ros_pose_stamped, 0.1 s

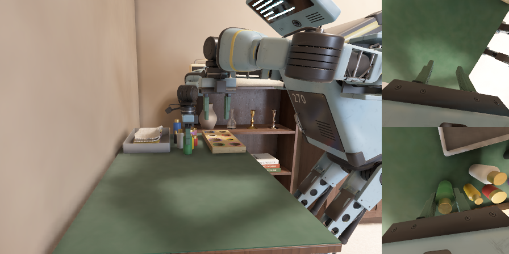R 575 -110 60, 1 0 -100, -1 -100 0, 41. L 498 153 213, 0 -1 -100, -99 -10 0, 55. Base. Camera 643 915 338, -8 -98 -21, -100 8 0
right_pose: {position: {x: 0.5754, y: -0.1104, z: 0.0602}, orientation: {x: -1.000, y: 0.003, z: -0.004, w: 0.001}}
right_gripper: {position: 0.0411}
left_pose: {position: {x: 0.4984, y: 0.1527, z: 0.2126}, orientation: {x: 0.742, y: -0.670, z: 0.001, w: 0.003}}
left_gripper: {position: 0.0552}
base: {forward: 0.0000, left: 0.0000, turn_left: 0.000}

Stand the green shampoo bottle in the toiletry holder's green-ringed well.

right_pose: {position: {x: 0.5754, y: -0.1104, z: 0.0602}, orientation: {x: -1.000, y: 0.003, z: -0.003, w: 0.000}}
right_gripper: {position: 0.0362}
base: {forward: 0.0001, left: -0.0001, turn_left: 0.000}
